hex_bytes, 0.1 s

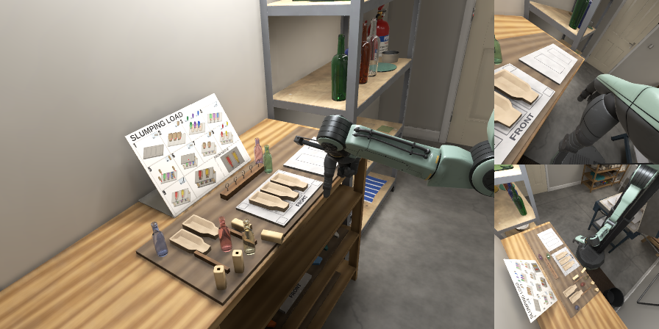R 210 603 890, -8 99 6, 58 0 81, 67, tips 20 -3 149, 20 113 150, 8 52 90, -14 48 79. Base. Camera 697, -5 50 86, 100 10 0

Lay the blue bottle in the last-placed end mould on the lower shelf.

8C371A7AE7FE86978D88880182D8028007DA804800800800800800800800800800
